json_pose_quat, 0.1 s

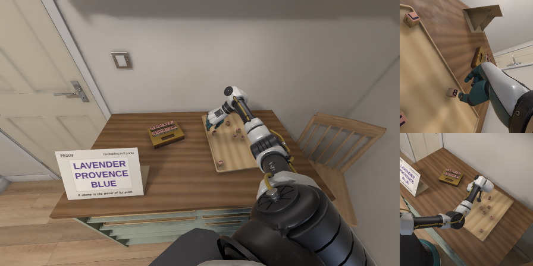R 491 -517 915, 30 -7 -95, 23 97 0, 18, tips 15 24 125, 15 70 125, 6 44 74, -10 40 66, -21 39 60. Base. Head -40 42. Camera 68 -60 1470, 55 -47 -69, -64 -77 1
{"arm": {"position": [0.491, -0.517, 0.915], "rotation": [0.155, 0.114, 0.981, -0.017], "gripper": 0.018, "thumb": [0.015, 0.024, 0.125], "index": [0.015, 0.070, 0.125], "middle": [0.006, 0.044, 0.074], "ring": [-0.010, 0.040, 0.066], "little": [-0.021, 0.039, 0.060]}, "base": [0.000, 0.000, 0.000], "head": [-0.698, 0.740]}

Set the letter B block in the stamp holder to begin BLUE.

{"arm": {"position": [0.478, -0.535, 0.911], "rotation": [0.168, 0.058, 0.984, -0.011], "thumb": [0.016, 0.024, 0.125], "middle": [0.006, 0.044, 0.075], "ring": [-0.010, 0.040, 0.065]}, "head": [-0.695, 0.739]}
